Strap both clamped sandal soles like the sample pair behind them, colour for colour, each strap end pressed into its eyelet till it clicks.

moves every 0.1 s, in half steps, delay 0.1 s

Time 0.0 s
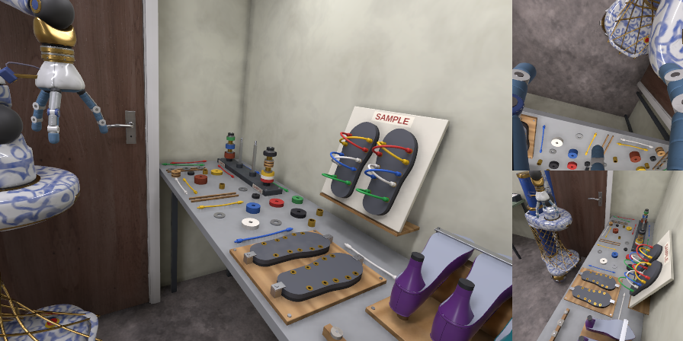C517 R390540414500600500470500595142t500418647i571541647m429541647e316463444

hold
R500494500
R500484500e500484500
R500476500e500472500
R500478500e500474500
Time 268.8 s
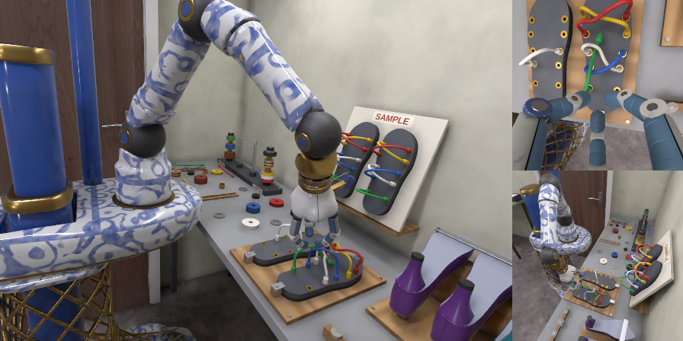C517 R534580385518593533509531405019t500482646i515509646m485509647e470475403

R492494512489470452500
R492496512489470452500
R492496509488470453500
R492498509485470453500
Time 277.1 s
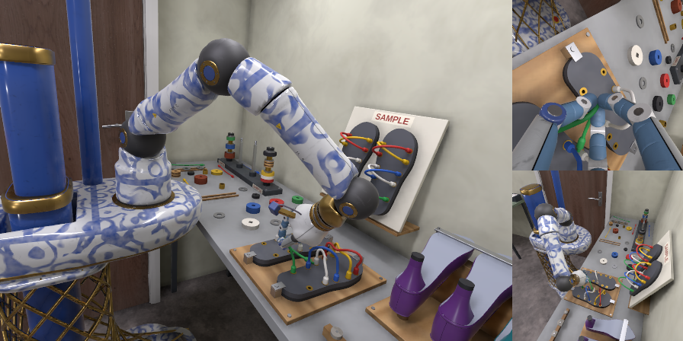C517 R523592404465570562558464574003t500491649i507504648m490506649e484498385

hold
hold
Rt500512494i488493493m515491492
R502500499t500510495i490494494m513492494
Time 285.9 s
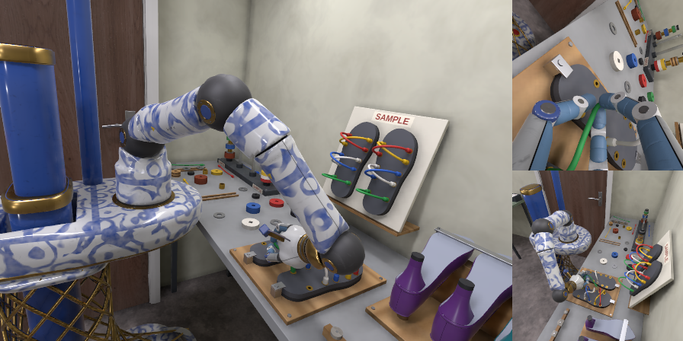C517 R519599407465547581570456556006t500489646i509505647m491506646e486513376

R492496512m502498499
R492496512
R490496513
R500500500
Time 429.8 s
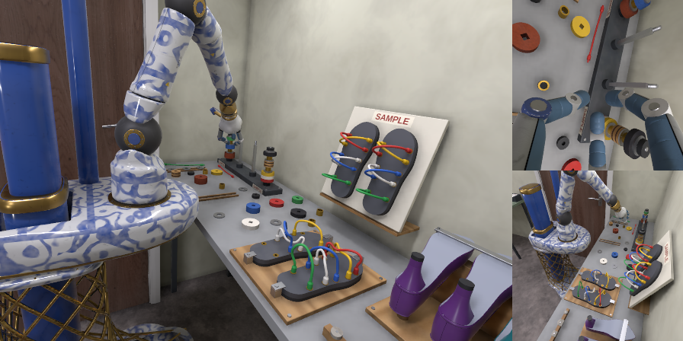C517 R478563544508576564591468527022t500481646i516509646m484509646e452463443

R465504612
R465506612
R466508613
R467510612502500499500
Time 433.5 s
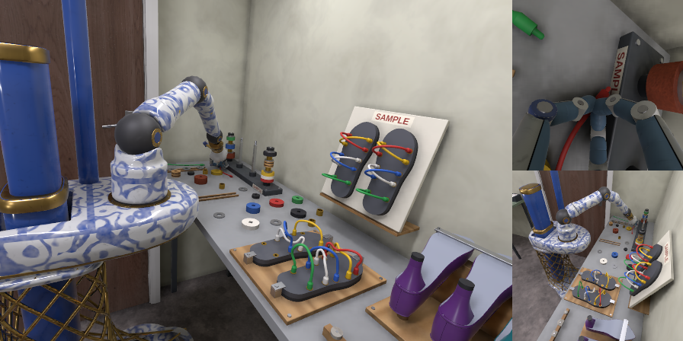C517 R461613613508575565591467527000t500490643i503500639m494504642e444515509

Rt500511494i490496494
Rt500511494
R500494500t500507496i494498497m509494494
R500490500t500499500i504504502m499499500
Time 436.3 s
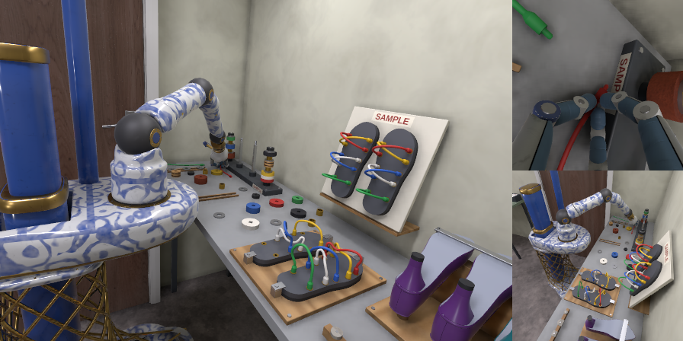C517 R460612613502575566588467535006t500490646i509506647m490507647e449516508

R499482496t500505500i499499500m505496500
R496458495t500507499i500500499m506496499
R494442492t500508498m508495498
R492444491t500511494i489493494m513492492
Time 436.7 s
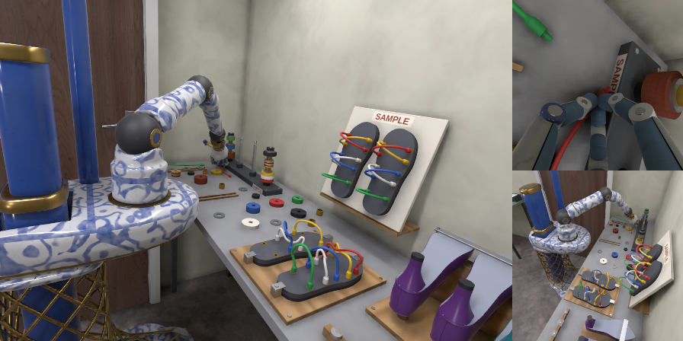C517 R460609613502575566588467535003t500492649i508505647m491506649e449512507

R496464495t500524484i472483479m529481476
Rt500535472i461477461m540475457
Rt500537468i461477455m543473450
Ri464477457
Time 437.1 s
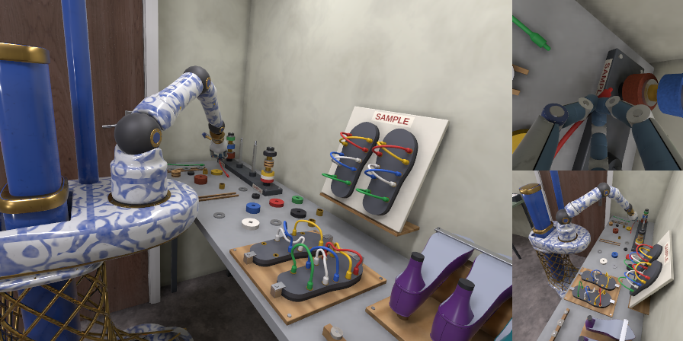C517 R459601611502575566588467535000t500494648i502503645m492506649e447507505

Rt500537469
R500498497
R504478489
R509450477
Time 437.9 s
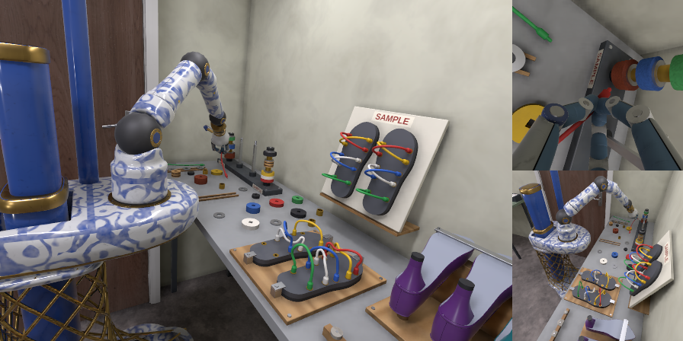C517 R462589603505576565589467532000t500494648i502503645m493506648e445494498

R535440410487534503500
R535444407487536503500
R538448404487536503500
R540452403487536503500
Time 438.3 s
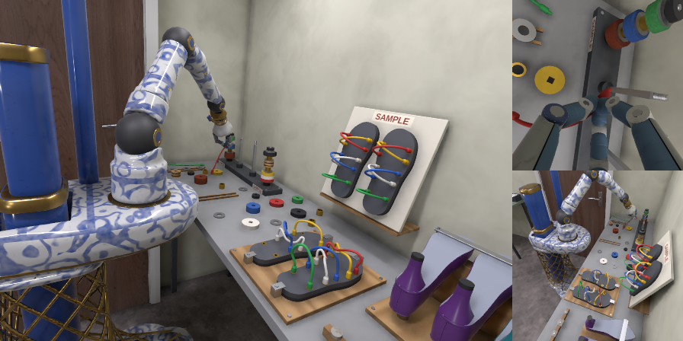C517 R469576584517581557595471514000t500494648i502503645m493507648e434479487

R540458403488536504500
R541462402488538504500
R543466401487538506500
R543468401488538507500
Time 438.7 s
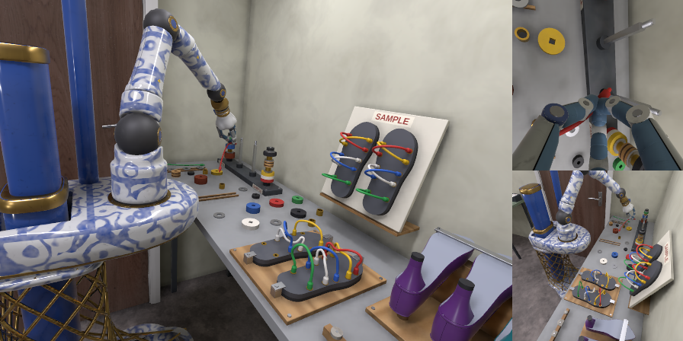C517 R477568564527585545596474491000t500494648i502503645m493507648e425471476

R543472401488540507500
R546474398488542507500
R546478398489542509500
R546484398490542510500
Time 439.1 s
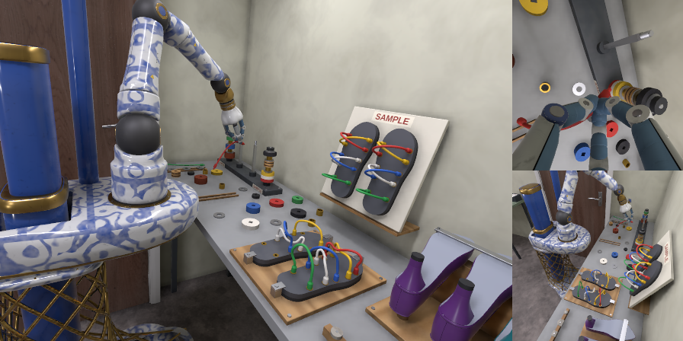C517 R486562542532590531592478467000t500494648i502503645m493507648e421466468

R549486395490544510500
R547488397490544510500
R549490398492544512500m542473451
R550494397493546514500e511498494
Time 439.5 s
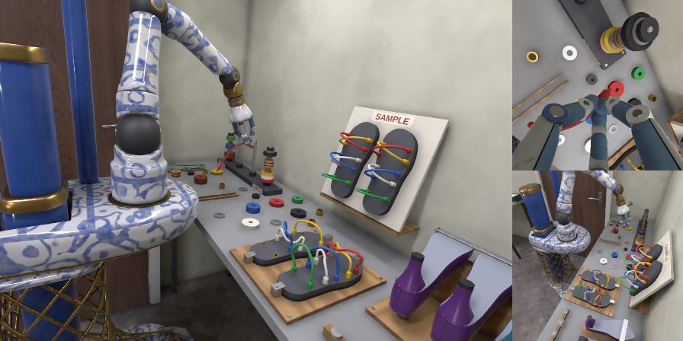C517 R495559521532594516580483442000t500494648i502503645m493507648e423463461

R550498397494546515500
R549500398494546515500
R550500400497548515500
R548502404497548515500
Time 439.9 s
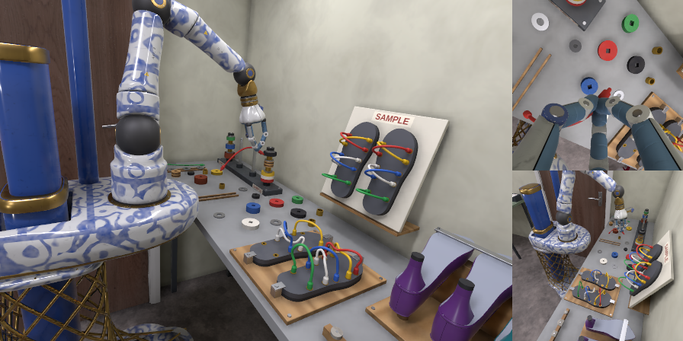C517 R505558499524597504559488420000t500494648i502503645m493507648e426463459

R546506408499548514500
R546510411501546514500
R546510414501546514500
R544510418504546515500
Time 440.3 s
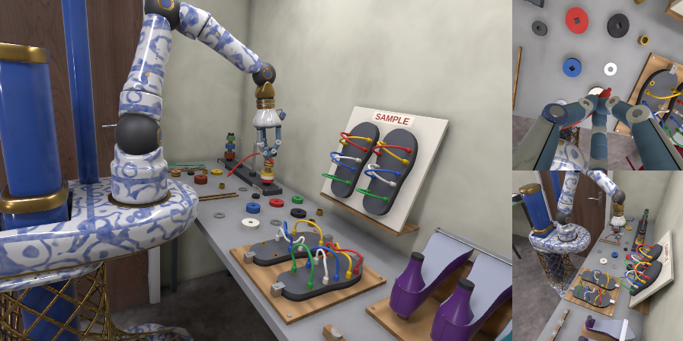C517 R514560480513599497529494405000t500494648i502503645m493507648e434464463

R542514422506548513500
R540514423506548513500
R539516424507546512500
R538516430509546511500
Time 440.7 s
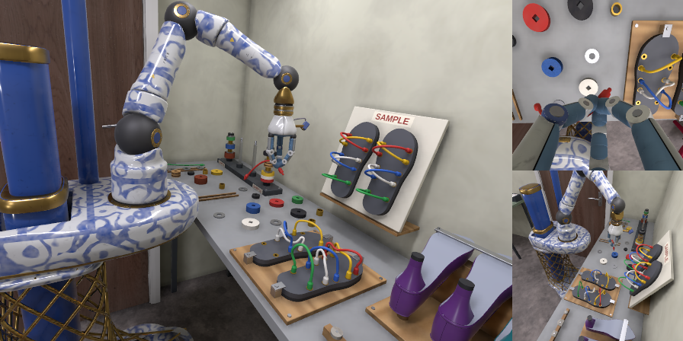C517 R522562463502600499496499400000t500494648i502503645m493507648e446469467

R535516432509546511500
R533518437510546510500
R532520438512548508500
R530520442514546507500e564530489
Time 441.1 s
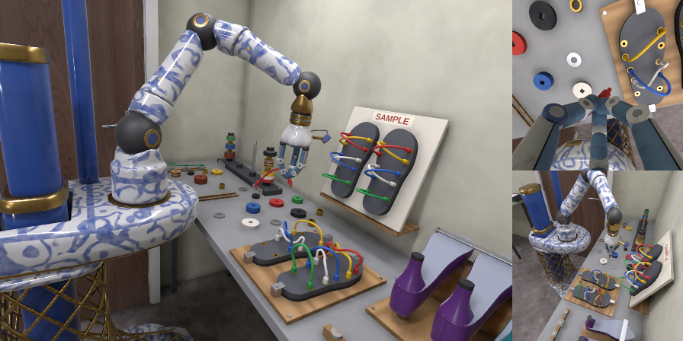C517 R529566449494600506463504407000t500494648i502503645m493507648e460474467

R530520445514546507500e561530483
R529520448512546505500
R526522450514548504500
R523522455515548503500
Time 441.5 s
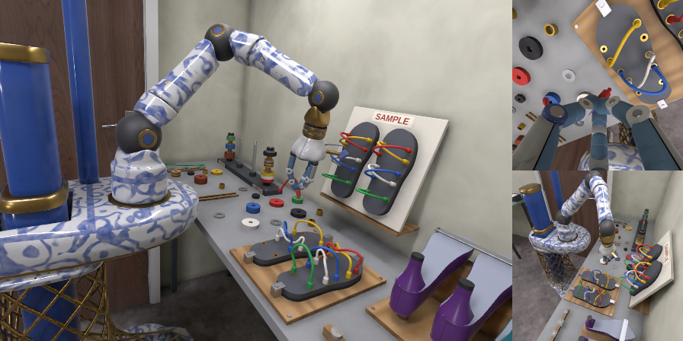C517 R536570438493598518434509425000t500494648i502503645m493507648e473480464

R521522459516546500500
R520522461514546499500
R518526462516546497500
R516530463516544497500
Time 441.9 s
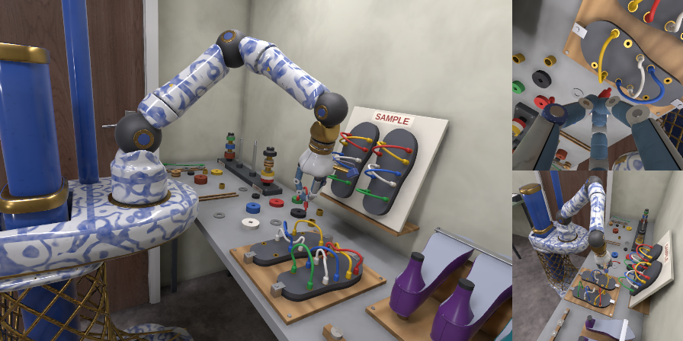C517 R540575429500595530413515453000t500494648i502503645m493507648e481484457

R517546460523530497500
R520566458529512494500e562548437
R518572465523502494500e560554443
R507564484513500497500e540544467
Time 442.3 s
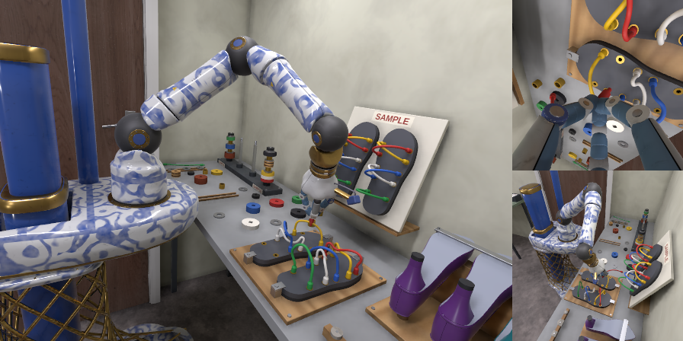C517 R545584422510589544405522476000t500494648i502503645m493507648e490490447

R500540497
R499516498
hold
hold
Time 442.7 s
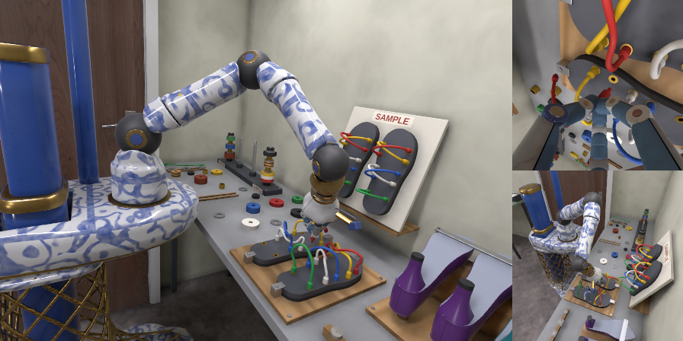C517 R546593420511587549406524477000t500494648i502503645m493507648e496496443

hold
R500500500
hold
hold
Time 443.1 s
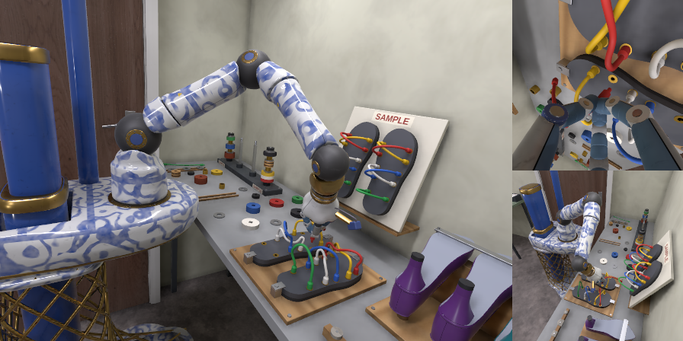C517 R546593420511587549406525477000t500494648i502503645m493507648e496496443

hold
hold
hold
hold
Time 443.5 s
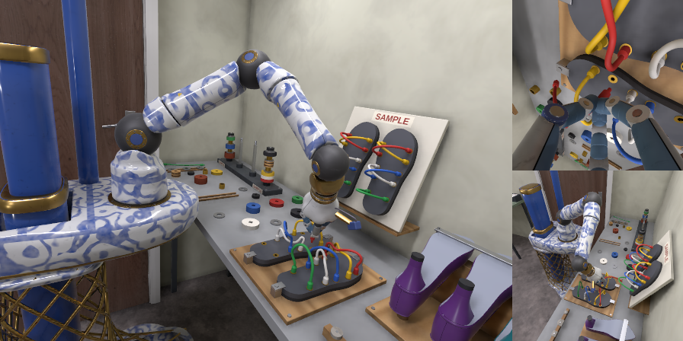C517 R546593420511587549406524477000t500494648i502503645m493507648e496496443

hold
hold
hold
hold
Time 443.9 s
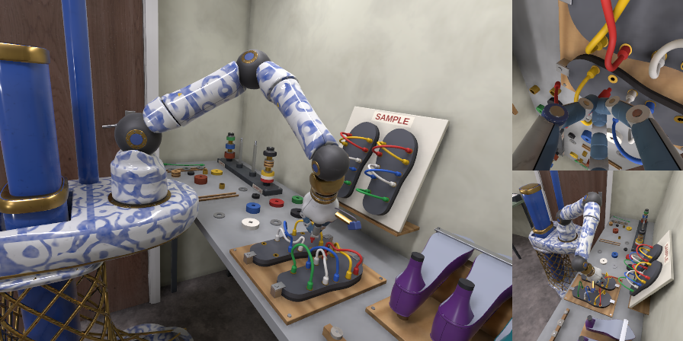C517 R546593420511587549406524477000t500494648i502503645m493507648e496496443

hold
hold
hold
hold
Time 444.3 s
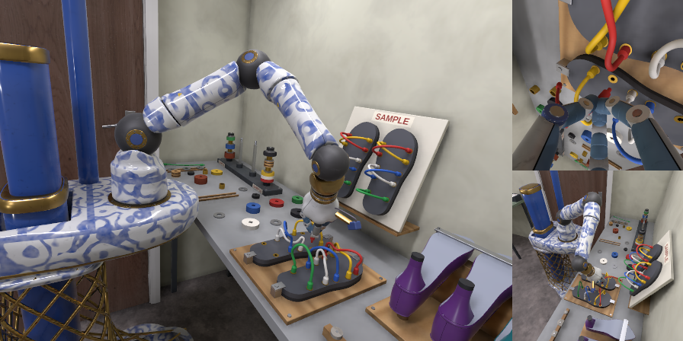C517 R546593420511587549406524477000t500494648i502503645m493507648e496496443

hold
hold
hold
hold
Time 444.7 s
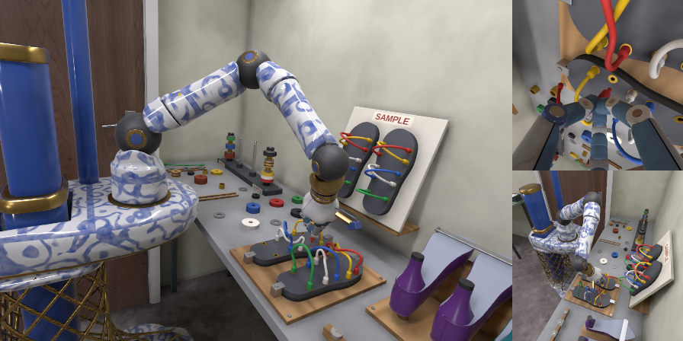C517 R546593420511587549406524477000t500494648i502503645m493507648e496496443

hold
hold
hold
hold
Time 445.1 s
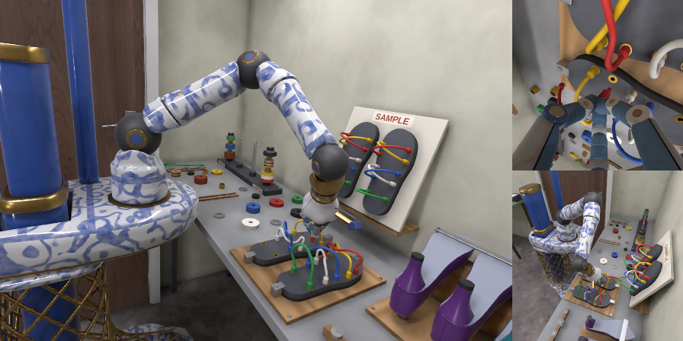C517 R546593420511587549406524477000t500494648i502503645m493507648e496496443

hold
hold
hold
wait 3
R504512489511500494500
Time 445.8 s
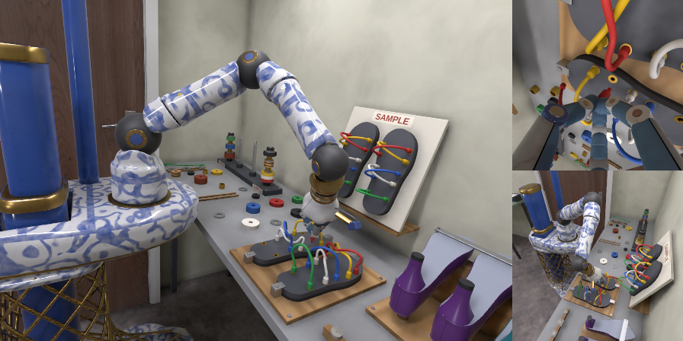C517 R546593420511587549406524477000t500494648i502503645m493507648e496496443

R506522482521500488500
R504522486
R500516503
R496512511502500499500
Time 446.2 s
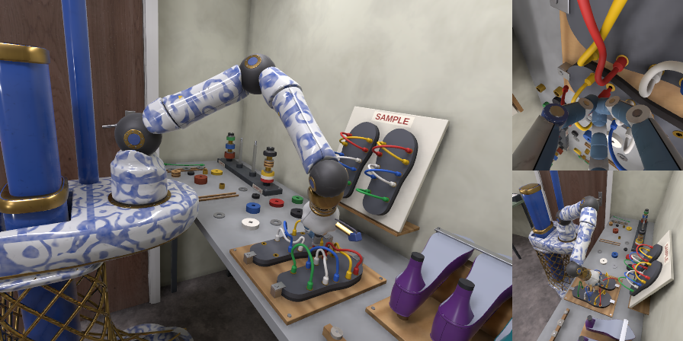C517 R547597417515581557407531480000t500494648i502503645m493507648e498499436

R496512508
R498514501
R500514500498500501500
R500510497487500503500
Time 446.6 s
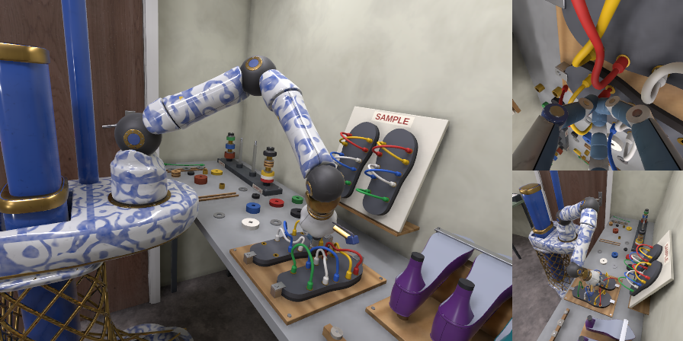C517 R546599419516580557407532480000t500494648i502503645m493507648e499500437

R500508497477500506500
R500504500472500507500
R500506500471502508500
R500506500471500508500
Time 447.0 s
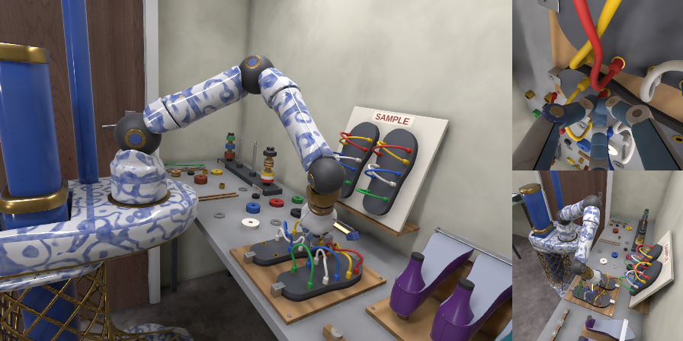C517 R546600418513587547407527476000t500494648i502503645m493507648e498499442

R500508503471500508500
R501508502479500506500
hold
hold
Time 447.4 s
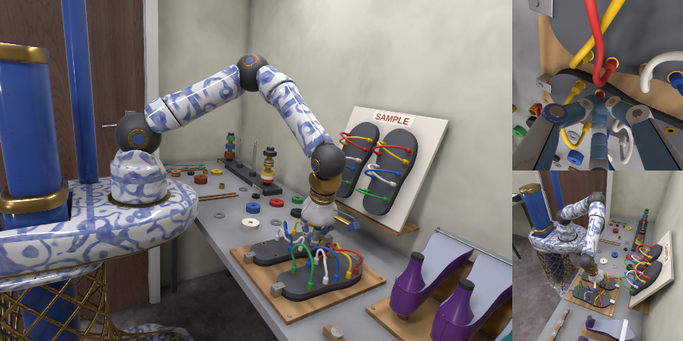C517 R546600418508595531405517473000t500494648i502503645m493507648e495498451

hold
hold
hold
hold
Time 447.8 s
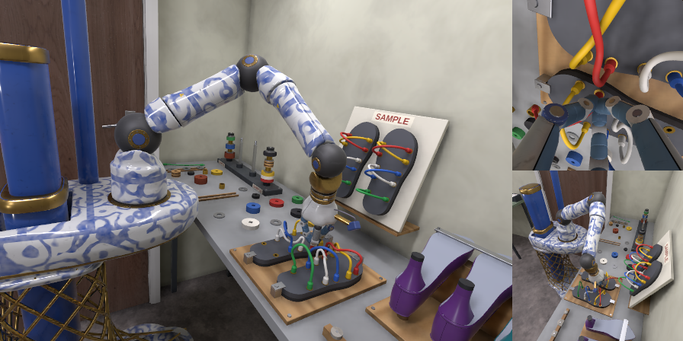C517 R546600418508595531405517473000t500494648i502503645m493507648e495498451

hold
R501508504487500503500t500534473i467479463m539475457
R501508507477500506500t500518486i482488483m524483478e491512552
R500506510469500507500t500498496i503500498m502496494
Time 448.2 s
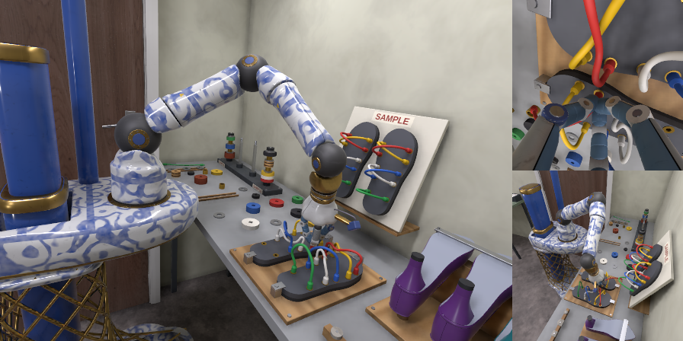C517 R546600418507596528405515472000t500494648i502503645m493507648e495498453

R502506512469500507500t500491499i512505502m494501498
R500502513471500508500t500491500i514507503m493503499
R500500516472500507500t500492501i511506504m493503501
R502498512481500505500t500496501i504502502m496502501
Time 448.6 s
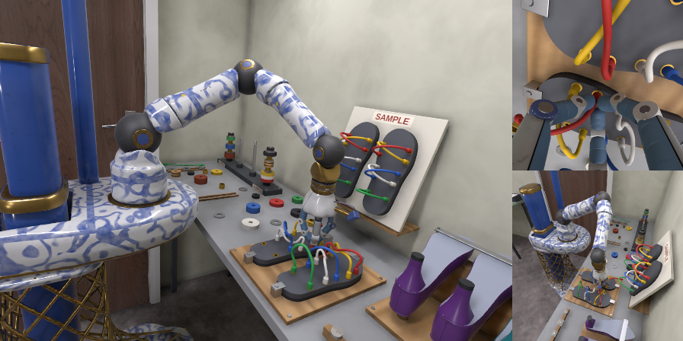C517 R546600419502600508405504470010t500486646i510506645m489507646e492501465

R501498504t500500501m499500501
hold
Rt500502500m501499500
hold
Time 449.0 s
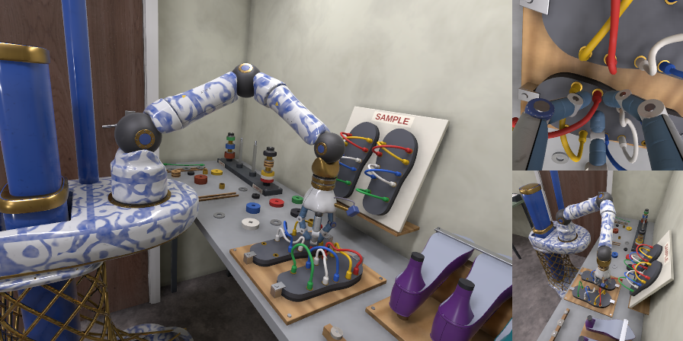C517 R546600420500600500405500470017t500483647i514508647m485508647e490503469

Rt500504500i497498500m503498500
R500504503499500498500t500506500i495497500m505497500
R500506503t500506500i495497500
R500506503t500504498i495497497m505498498
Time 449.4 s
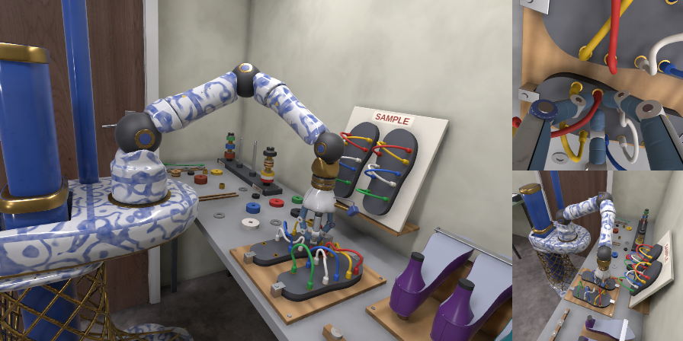C517 R546600421500600500405500470011t500487647i512507647m488507647e490503470

R500504500t500510495i487493492m513493493
R499506498t500501500i498499499m501499500
R499506498t500502499i496497498m502499499
R497510497t500505498i493495496m505497497
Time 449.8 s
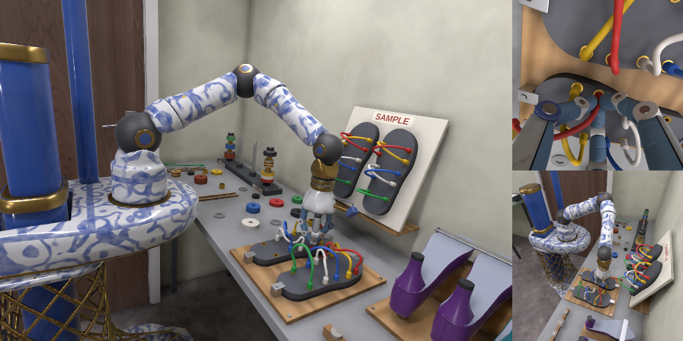C517 R546601421500600499405500470003t500491646i509506646m492505646e490503470

R500516497i492495496
R500528500
R500540500
R499538498
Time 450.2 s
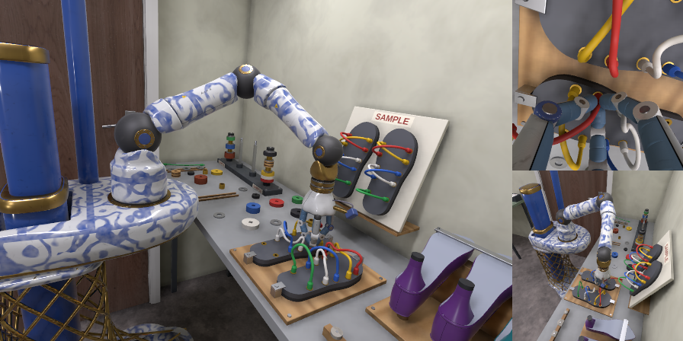C517 R546602421501600499405501470003t500491646i509506646m493505645e491504470

R497536500
R497536500
hold
hold
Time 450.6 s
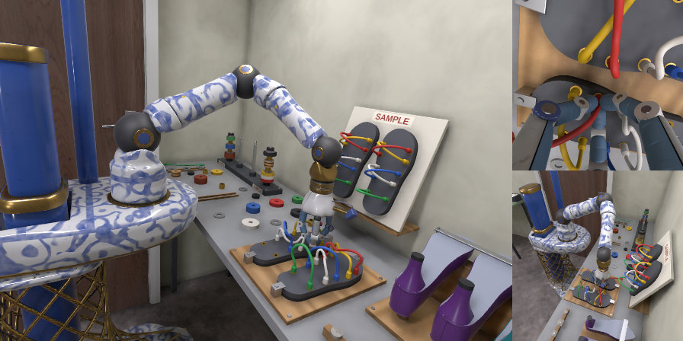C517 R546603421502600499405501470003t500492645i509506645m493505644e491504469

hold
R497532500
R498516501501500502500t500502500i495496498m503497499
R498496501500498500500t500496501i500499500m498501501
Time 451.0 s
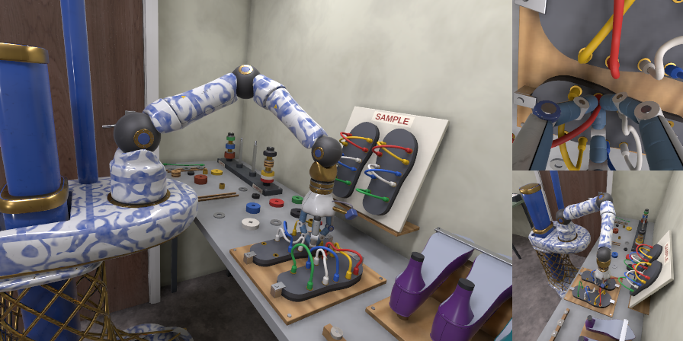C517 R546603421502600499405501470003t500491645i509506645m493505644e491504469

R496472498499496498500t500491502i506503501m492504502
R491450495502492499500t500490501i508504501m491505502e480470501
R485446491506474498500i508504501m492504501
R484460490507454496500t500496500i504502501
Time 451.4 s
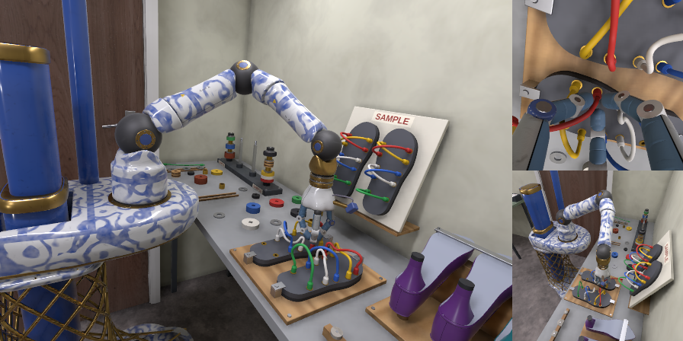C517 R545597420502600500406502467016t500483647i513508646m487508646e488500470

R484472493509444495500m498501500
R485478494508442494500
R486482496506442492500
R487486497508442491500
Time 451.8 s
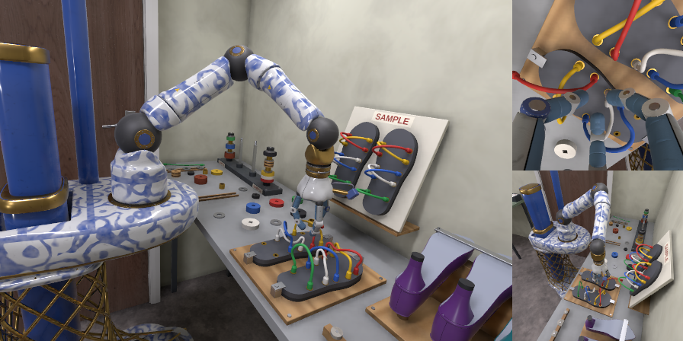C517 R542590419505600507424508436024t500480647i517510647m483510647e485491463

R490490500508442491500t500501500
R493492501507442489500e494480471
R495494504505442488500
R498494507507442486500
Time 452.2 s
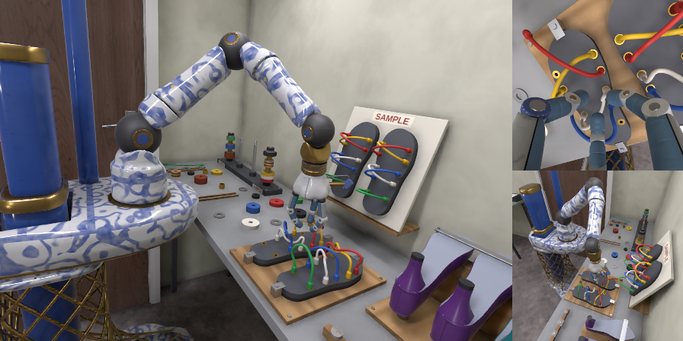C517 R540588419508599514457516411024t500480647i517510647m483510647e482484456

R498496507506442485500
R499496508506444485500
R502498512505444483500
R504498512505444483500
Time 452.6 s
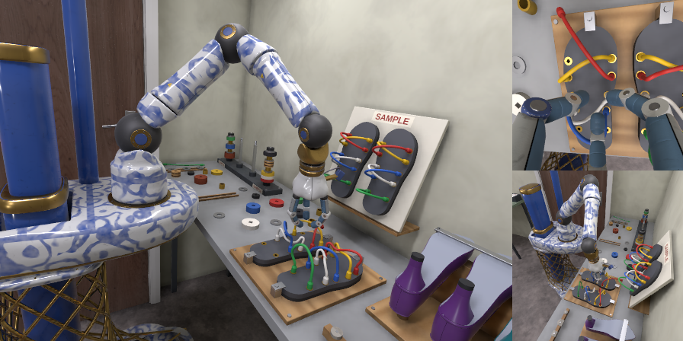C517 R539587421511597522499522403024t500480647i517510647m483510647e481480450

R506498513505444481500
R504498515504444479500
R505500516504444479500
R507502518504446479500e502498483
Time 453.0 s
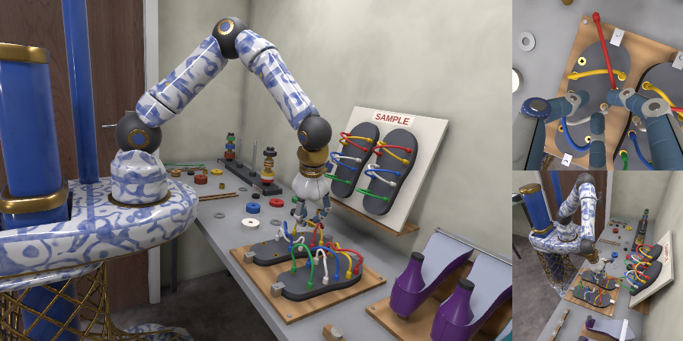C517 R540587424513595530541522411024t500480647i517510647m483510647e480478444

R508502519504446476500e503500485
R508502519503446475500
R506500521501446473500
R509502521501446473500
